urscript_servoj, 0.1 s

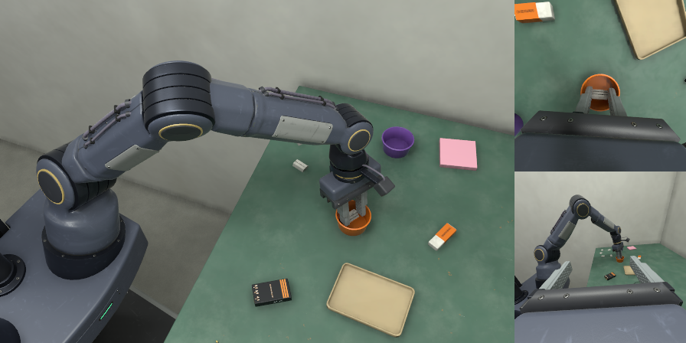R joints 15 33 16 84 54 90 68, 472 -71 313, -22 97 -7, 97 22 -1, 110. L joints -1 45 -56 82 37 55 96, 496 468 36, 16 -8 -98, -42 -91 0, 29. Torso joints 448. Camera 697 -59 920, -38 47 -80, 83 54 -8
servoj([0.2699, 0.5710, 0.2849, 1.4581, 0.9467, 1.5710, 1.1869]) # right
rq_move(0) # right
servoj([-0.0257, 0.7770, -0.9781, 1.4265, 0.6421, 0.9661, 1.6793]) # left
rq_move(187) # left
set_torso([0.448])

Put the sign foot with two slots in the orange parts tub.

servoj([-0.0189, 0.7840, -0.9719, 1.4296, 0.6476, 0.9571, 1.6736]) # left
rq_move(180) # left
